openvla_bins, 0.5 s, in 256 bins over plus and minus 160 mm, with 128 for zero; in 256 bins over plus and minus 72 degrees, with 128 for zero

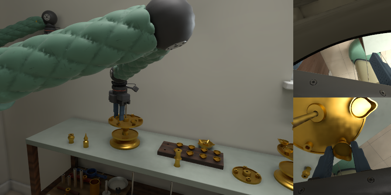R -133 92 965, -5 97 24, 68 22 -70, 33. L -601 -282 1273, -6 97 24, 66 22 -72, 110. Base. Camera 500, 6 -97 -24

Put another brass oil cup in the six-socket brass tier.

128 138 130 128 128 128 0 128 128 128 128 128 128 255 128 128 128
